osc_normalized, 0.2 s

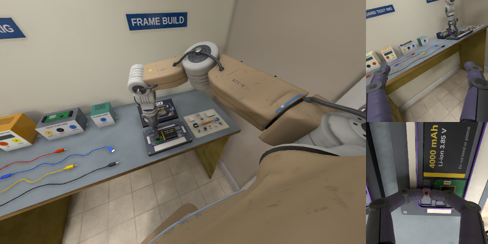R 484 -175 843, 0 -1 -100, -97 26 -1, 8, tips 0 -13 130, 0 11 131. L 171 484 980, 72 -70 -7, -69 -68 -25, 126, tips 0 75 146, 0 -74 147. Base. Head -37 45. Camera 87 -46 1331, 56 -42 -71, -60 -80 0

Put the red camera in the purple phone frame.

[0.000, 0.000, 0.000, 0.000, 0.000, 0.000, 0.93, 0.000, -0.008, 0.008, 0.000, 0.011, 0.012, 0.000, 0.000, 0.000, 0.000, 0.000, 0.000, -1.00, 0.000, 0.000, 0.000, 0.000, 0.000, 0.000, 0.000, 0.000, 0.000, 0.000, 0.000]
